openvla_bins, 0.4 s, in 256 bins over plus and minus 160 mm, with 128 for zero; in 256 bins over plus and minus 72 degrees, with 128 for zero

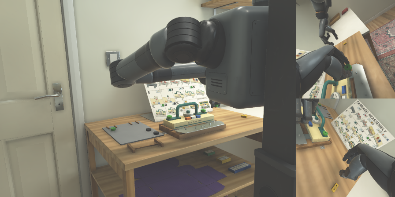R 466 -10 1239, 5 98 17, -86 -5 51, 31, tips 17 23 124, 26 70 125, 6 71 125, -13 40 66. L 315 24 1072, 4 98 18, -73 15 -67, 17, tips 17 -25 124, 25 -61 125, 6 -56 125, -14 -42 56. Base. Camera 356, -4 -98 -18

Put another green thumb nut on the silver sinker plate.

128 128 128 128 128 128 83 128 128 128 128 128 128 128 128 128 128 128 128 130 169 135 129 129 128 5 128 126 128 127 129 128 128 129 128 128 128 128 128 128 128
